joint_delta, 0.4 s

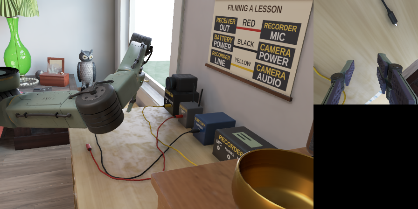R joints 59 99 -70 108 120 -100 16, 637 26 879, -14 23 -96, -63 73 27, 42. Torso joints 522. Base. Camera 245 -853 1241, 49 80 -35, 86 -51 5

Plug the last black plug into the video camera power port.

R554536526672519504346500 B500500500
